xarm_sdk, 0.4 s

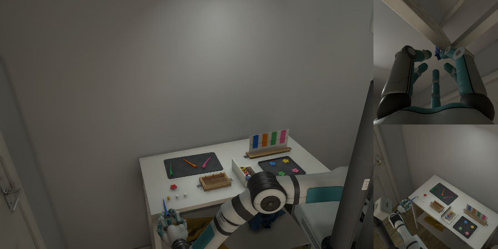R 335 673 817, 97 26 -1, -25 95 20, 39, tips 0 -28 146, 26 -8 147, 16 22 147, -16 22 146, -26 -8 146. Base. Camera -584 620 1733, 89 -5 -46, -7 -100 -4
arm.set_servo_cartesian([334.9, 672.5, 817.0, 92.1, 78.5, 106.9])
arm.set_gripper_position(210)
arm.move_thumb(0.0, -27.8, 146.3)
arm.move_index(26.1, -8.5, 146.7)
arm.move_middle(15.9, 22.3, 146.7)
arm.move_ring(-15.9, 22.2, 146.3)
arm.move_little(-26.0, -8.4, 146.4)
base.move(0.0, 0.0, 0.0)

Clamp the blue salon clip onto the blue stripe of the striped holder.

arm.set_servo_cartesian([348.8, 674.9, 806.9, 92.7, 78.6, 107.7])
arm.set_gripper_position(212)
arm.move_thumb(0.0, -28.6, 146.5)
arm.move_index(26.4, -8.7, 146.8)
arm.move_middle(16.0, 22.6, 146.8)
arm.move_ring(-16.4, 22.0, 146.7)
arm.move_little(-25.9, -8.6, 146.8)
base.move(0.1, 0.0, 0.0)
